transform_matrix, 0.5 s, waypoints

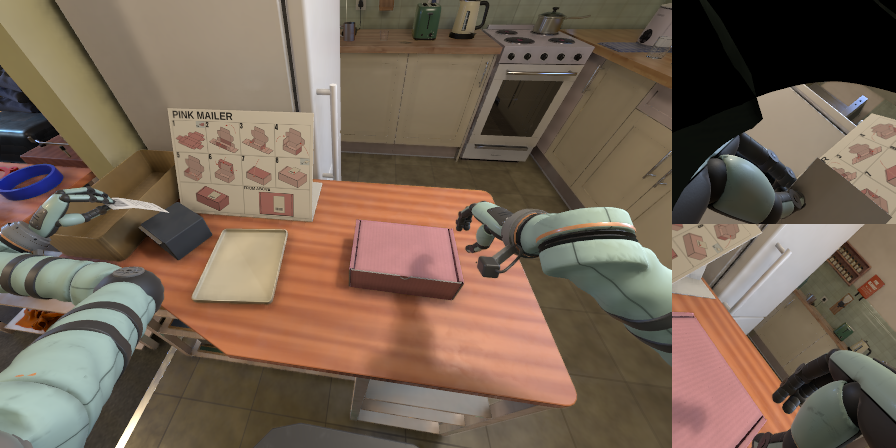R 491 -173 986, 25 5 -97, 94 22 25, 30, tips 13 18 105, 17 60 105, 3 61 105. L 480 562 997, 80 -39 -47, -42 20 -88, 0, tips 13 -34 104, 17 -43 105, 4 -43 105. Base. Head 9 38. Camera 156 14 1347, 68 12 -73, 15 -99 -2
right matrix: -0.227 0.942 0.249 0.491 0.974 0.221 0.052 -0.173 -0.006 0.254 -0.967 0.986; gripper: 0.030; thumb: 0.013 0.018 0.105; index: 0.017 0.060 0.105; middle: 0.003 0.061 0.105
left matrix: -0.437 -0.419 0.796 0.480 -0.899 0.203 -0.387 0.562 0.000 -0.885 -0.466 0.997; gripper: 0.000; thumb: 0.013 -0.034 0.104; index: 0.017 -0.043 0.105; middle: 0.004 -0.043 0.105
base: 0.000 0.000 0.000
head: 0.149 0.663

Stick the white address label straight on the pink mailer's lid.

right matrix: -0.227 0.941 0.249 0.491 0.974 0.221 0.052 -0.173 -0.006 0.255 -0.967 0.986; index: 0.017 0.061 0.105; middle: 0.003 0.062 0.105
left matrix: -0.234 -0.533 0.813 0.487 -0.972 0.128 -0.195 0.568 0.000 -0.836 -0.549 1.111; thumb: 0.014 -0.042 0.101; index: 0.017 -0.038 0.103; middle: 0.004 -0.040 0.104
